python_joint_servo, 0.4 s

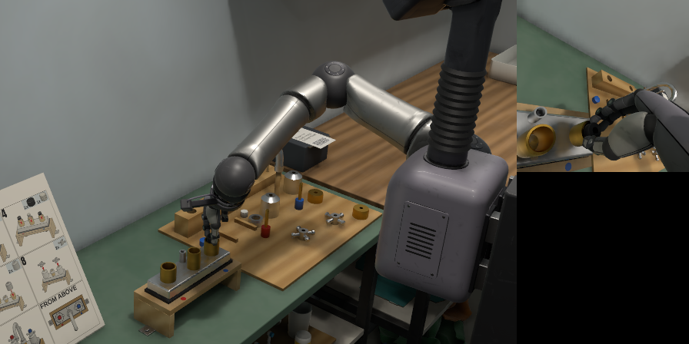R joints 105 17 67 107 -107 -95 136, 466 -8 127, 0 0 -100, 68 -73 1, 16, tips 13 23 105, 21 51 106, 5 52 105, -8 35 49. Torso joints 772. Base. Camera -210 1127 928, 41 -79 -45, -87 -49 7
arm.servo_j([1.838, 0.293, 1.169, 1.863, -1.873, -1.658, 2.377])
arm.gripper.move(0.016)
arm.move_thumb(0.013, 0.023, 0.105)
arm.move_index(0.021, 0.051, 0.106)
arm.move_middle(0.005, 0.052, 0.105)
arm.move_ring(-0.008, 0.035, 0.049)
torso.move(0.772)
base.move(0.000, 0.000, 0.000)

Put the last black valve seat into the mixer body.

arm.servo_j([1.834, 0.292, 1.166, 1.862, -1.873, -1.656, 2.377])
arm.gripper.move(0.032)
arm.move_thumb(0.013, 0.018, 0.105)
arm.move_index(0.020, 0.063, 0.106)
arm.move_middle(0.005, 0.062, 0.105)
arm.move_ring(-0.008, 0.034, 0.053)
